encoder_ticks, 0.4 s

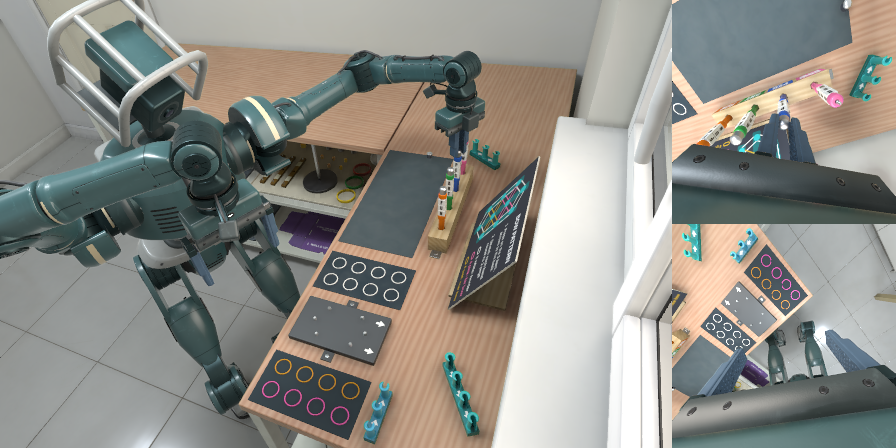R joints 133 13 -101 79 -49 98 -115, 416 -17 1100, 0 0 -100, 0 -100 0, 110. L joints 71 98 -57 90 92 -105 169, 312 594 937, 0 1 -100, 7 100 1, 15. Torso joints 273. Base. Camera 955 -133 1638, -63 35 -69, 59 80 -13
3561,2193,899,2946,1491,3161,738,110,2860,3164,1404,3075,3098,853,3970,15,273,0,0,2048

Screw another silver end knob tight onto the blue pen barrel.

3560,2194,899,2947,1491,3161,738,110,2901,3164,1368,3077,3094,851,3567,0,273,0,0,2048
